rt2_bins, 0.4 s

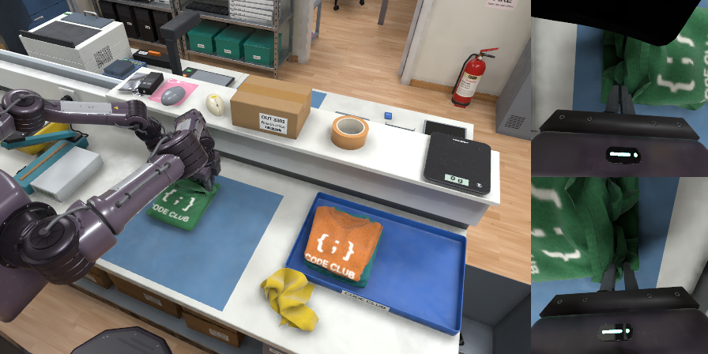R 611 -177 36, 0 0 -100, 100 6 0, 14. L 603 -44 39, 2 -31 -95, -100 -5 0, 4. Base. Camera -108 -712 975, 64 28 -72, 40 -92 -1

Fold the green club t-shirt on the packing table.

0 131 128 128 128 124 128 218 131 128 128 128 123 128 219 128 128 128
